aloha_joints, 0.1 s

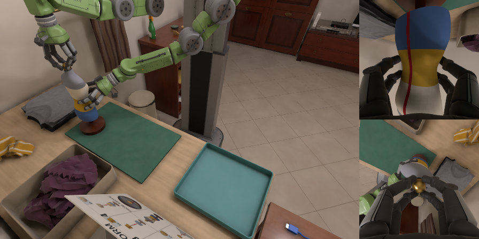R joints 16 14 70 32 111 158 161, 565 -342 358, 0 0 -100, 40 -92 0, 8, tips 19 -12 146, 18 13 146, -18 9 146, -18 -9 147. L joints -54 30 2 45 110 21 155, 563 -339 185, 76 -55 -35, 59 81 0, 75, tips 19 46 146, 18 -45 147, -18 -44 146, -18 37 147. Torso joints 842. Base. Camera 1015 364 739, -65 -31 -69, -43 90 -1
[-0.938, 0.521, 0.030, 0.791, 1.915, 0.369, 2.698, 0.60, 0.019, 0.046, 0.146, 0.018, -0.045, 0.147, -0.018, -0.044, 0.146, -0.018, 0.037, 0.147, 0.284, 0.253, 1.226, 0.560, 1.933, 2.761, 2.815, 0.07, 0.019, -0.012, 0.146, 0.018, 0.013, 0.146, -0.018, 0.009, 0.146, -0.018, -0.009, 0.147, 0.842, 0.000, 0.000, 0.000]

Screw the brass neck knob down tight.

[-0.938, 0.528, 0.013, 0.793, 1.888, 0.363, 2.730, 0.48, 0.018, 0.033, 0.146, 0.017, -0.026, 0.145, -0.019, -0.025, 0.144, -0.019, 0.019, 0.144, 0.284, 0.247, 1.275, 0.486, 2.001, 2.686, 2.556, 0.17, 0.018, -0.019, 0.146, 0.018, 0.020, 0.146, -0.018, 0.019, 0.146, -0.018, -0.019, 0.146, 0.844, 0.000, 0.000, 0.000]
